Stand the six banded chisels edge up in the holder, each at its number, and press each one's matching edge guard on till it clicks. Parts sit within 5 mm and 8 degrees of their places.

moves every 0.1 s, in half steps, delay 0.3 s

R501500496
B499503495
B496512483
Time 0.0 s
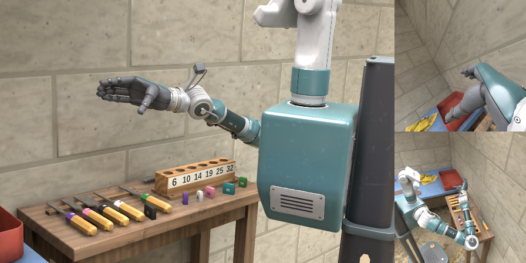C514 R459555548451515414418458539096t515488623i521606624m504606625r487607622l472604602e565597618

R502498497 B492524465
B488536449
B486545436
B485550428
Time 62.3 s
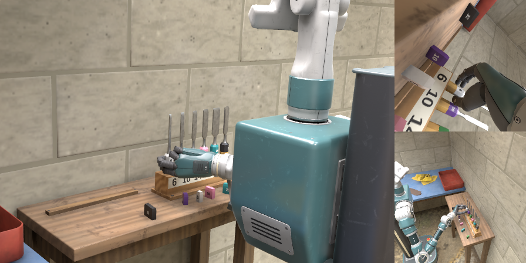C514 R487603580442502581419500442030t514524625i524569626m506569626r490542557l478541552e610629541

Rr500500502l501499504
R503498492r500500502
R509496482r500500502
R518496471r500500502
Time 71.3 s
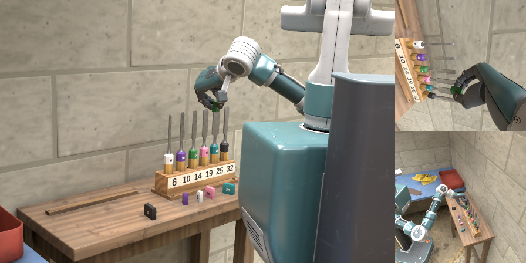C514 R514564590530571564411496546007t515534624i524557625m506557625r490542556l478542551e597569545

R451494518498532496500
R459500514498526496500
R477510507500514497500
R493514502500506500500
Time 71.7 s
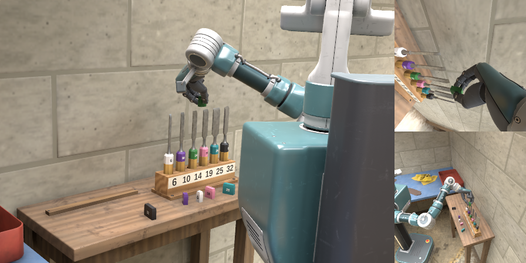C514 R505562594547571552426500567007t515534624i524557625m506557625r490542556l478542551e577561544

hold
hold
hold
hold
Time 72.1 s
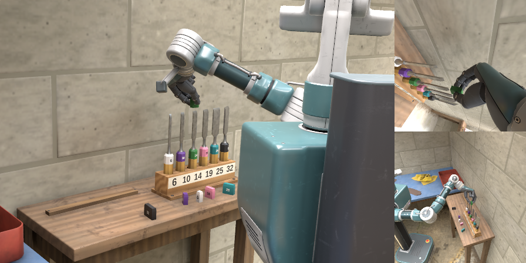C514 R501564596553571547433501574007t515534624i524557625m506557625r490542556l478542551e567558541

hold
R502504501502494501500
R502510504505488504500e521510509
R503514502503490502500e522512507
R503512500e515508504
R500512497
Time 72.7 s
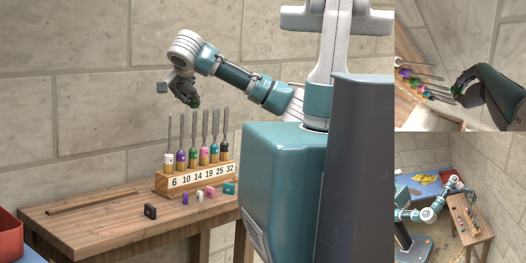C514 R501564596552571548432501573007t515534624i524557625m506557625r490542556l478542551e568559541

R498514499
R500512497
R500504497
hold
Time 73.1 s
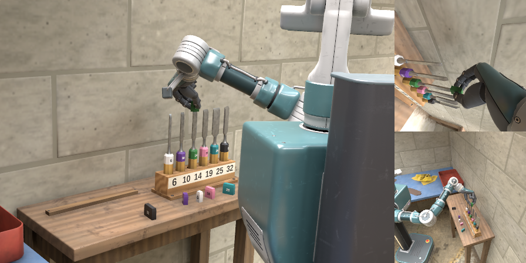C514 R501567597549571551429499570007t515534624i524557625m506557625r490542556l478542551e571561542

hold
hold
hold
R498500496
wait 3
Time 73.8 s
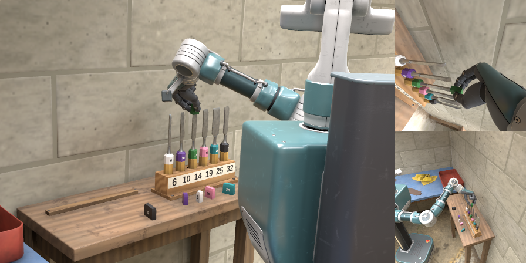C514 R501568597549571551429499570007t515534624i524557625m506557625r490542556l478542551e571562542

R500508497500498500500
R501518496500494503500
R502524497
R501520498
R500514497
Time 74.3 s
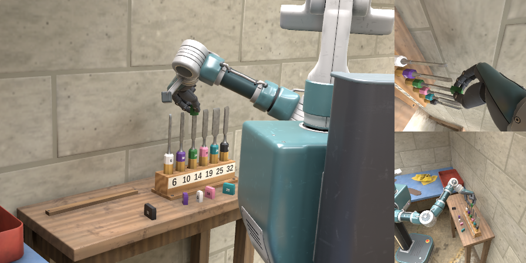C514 R501569596549571551428499569007t515534624i524557625m506557625r490542556l478542551e571562542

R498508499
R498496499
R497484498
R497482498
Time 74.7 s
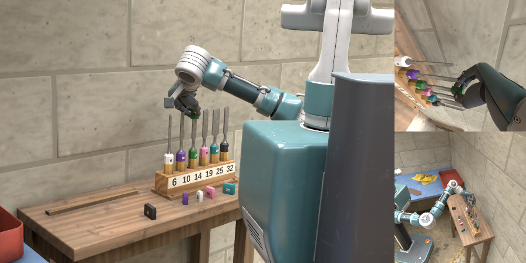C514 R501572596547571553427497568007t514534624i524557625m506557625r490542556l478542551e573565543

hold
hold
hold
hold
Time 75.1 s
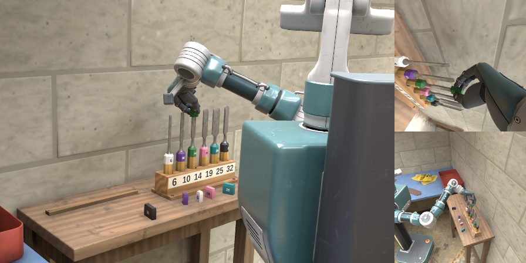C514 R501570596547571552427498568008t515534624i524557625m506557625r490542556l478542551e573563543

R498508496500498500500t500505499i499498500m500497499
R498514496500496500500t501500500i500499500m500499500
R500514497t500499500i500501500m500501500
Rt500499500i500502500m500502500
Rt500498500i500503500m500503500
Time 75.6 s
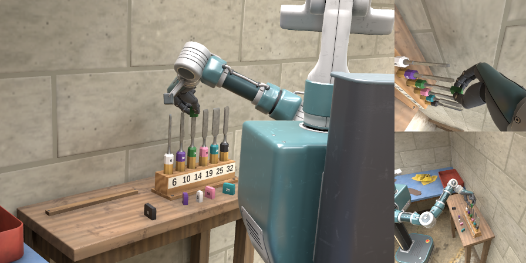C514 R501571596546571553426498568009t515534624i524558626m506557626r490542556l478542551e573564543

Rt500497500i500503500m500503500
Rt500492500i500508500m500509500r500500503l501498502
Rt500495500r500499503l500499502
Rt500497500r500498507l501498506
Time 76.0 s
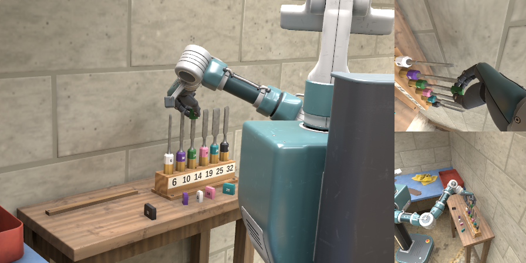C514 R501572596546571553426498567013t515531624i524560626m506559626r490542556l478542551e573565543

R500496497i500502500r500499505l500500504
R500482497i500501500r500500504l500500502
R498466496r500500502l500500502
R494464488500494500500r500500502
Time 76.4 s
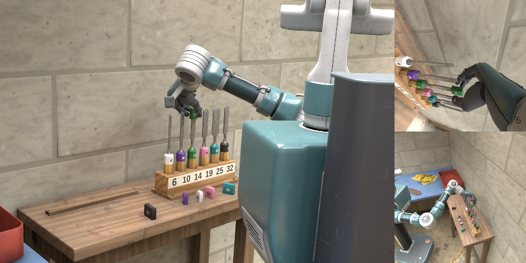C514 R501572596546571553426498567027t515526624i524567626m506568626r490540562l478540555e573565543

R487472477500488500500r500500502
R475478463498480499500l501500501
R466480449497470498500
R455486424496456499500
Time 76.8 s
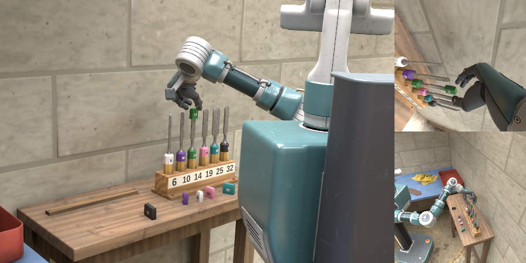C514 R500566595545571554424498565027t515526624i524568626m506568626r490540565l478540558e573562543

R448498407496444499500l500499501
R450524401496436499500e519532505
R459552403496432499500
R470582408496432499500
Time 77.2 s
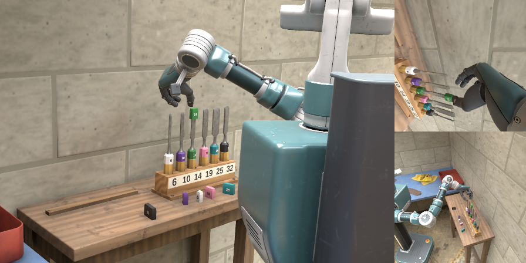C514 R493563584531572562411500545027t515525624i524568626m506568626r490540566l479540559e573562543

R477598412498432499500
R482610415500436500500
R487616419502440501500
R492618423502444501500
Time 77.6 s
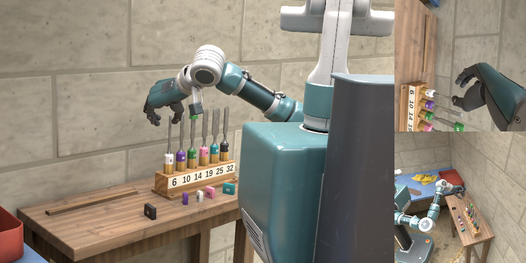C514 R484574565501574568400501501027t515526624i524568626m506568626r490540566l478539559e578571544

R495618428503450502500
R497602439502458504500
R497584452502468504500
R496562472502480501500
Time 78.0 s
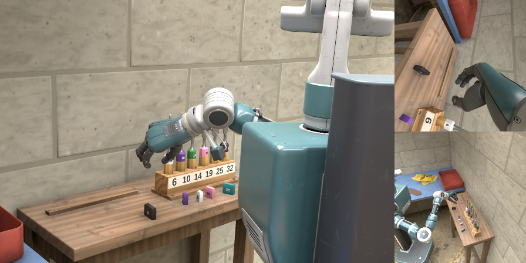C514 R480597550474572564408501461027t515526624i524568626m506568626r490540566l478539559e588589541

R497548485500490500500
R498528496
hold
hold
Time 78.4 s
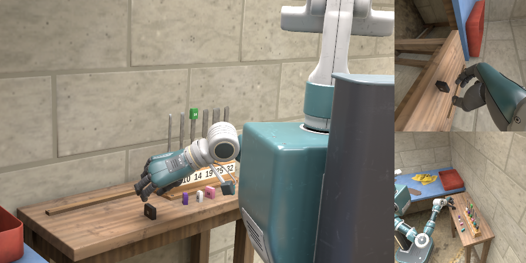C514 R479613542460571559417500444027t515526624i524568626m506568626r490540566l478539559e594600538

hold
R497514500
R496528499501502498500t500503500i500496500m500496500
R496536499t500505500i500494500m500494500
R497528498t500505500i500494500m500494500
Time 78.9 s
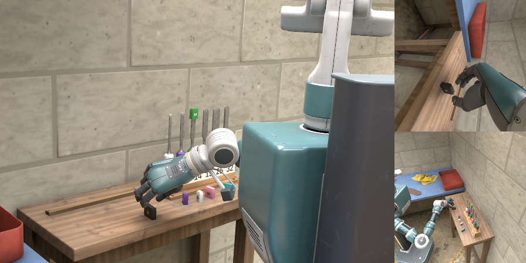C514 R479615541460571558418500443027t515526624i524568626m506568626r490540566l478539559e595602537

R498518499t500505500i500494500m500494500
Rt500504500i500494500m500494500
Rt500504500i500494500m500494500
Rt500505500i500494500m500494500
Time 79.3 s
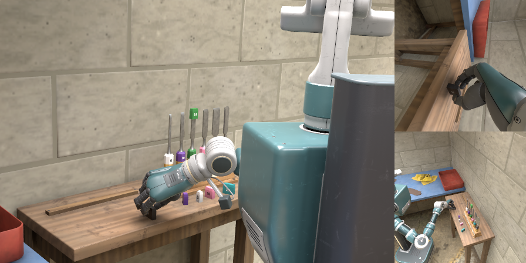C514 R479621542461571559417501444018t515530624i524563626m506563626r490540566l478539559e595604535

Rt500502499i499498499m500498499
Rt501507497i499497498m500497497r500500499l500500499
Rt501512496i499496498m499496497r500500497l501500497
R500490497t501513496i499495498m499495497
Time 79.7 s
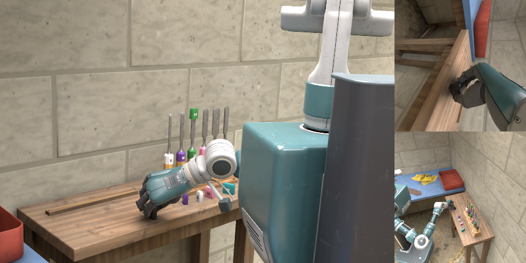C514 R479622542461571559417501444009t515532625i524557626m506556627r490540566l478539559e595605535

R500472497i499494498r500500497l501501497
R505456506502504501500t501511497r500500497l501501497
R512450520502510501500
R528444539503520500500r500500497l500500498
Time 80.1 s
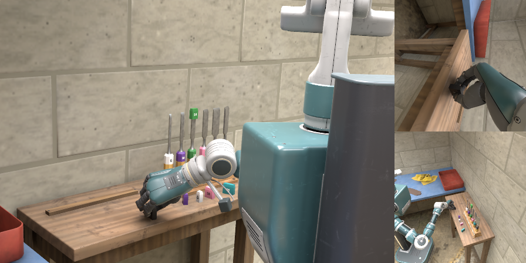C514 R479622542461571559417501444008t515534624i524557626m506556625r490540563l479539557e595605535

R539432558503528500500
R550420572504534501500r500501497l500500498
R557416580503538500500
R560414579503540500500
